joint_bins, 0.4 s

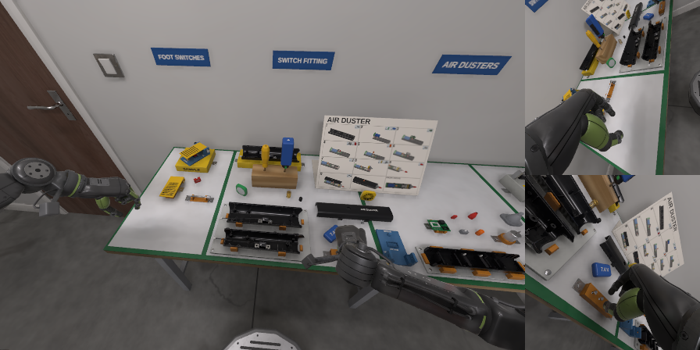R joints 31 48 -68 128 0 -96 61, 388 -232 52, 6 -38 -92, 100 -1 7, 5, tips 15 32 124, 16 61 125, 6 44 74, -10 40 66, -22 39 59. L joints 32 84 -43 91 116 -56 -57, 421 442 141, 0 0 -100, -65 76 0, 18, tips 15 -24 124, 15 -70 125, 6 -43 74, -10 -40 66, -22 -39 60. Torso joints 465. Base. Camera 103 7 637, 71 5 -70, 7 -100 0

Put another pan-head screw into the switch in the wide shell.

127 128 128 127 127 130 129 14 128 128 128 128 128 128 128 128 128 128 128 128 128 128 128 128 128 128 128 128 128 128 48 128 128 128 128 128 128 128 128 128 128 128 128 128 128 128 128 128 128 128
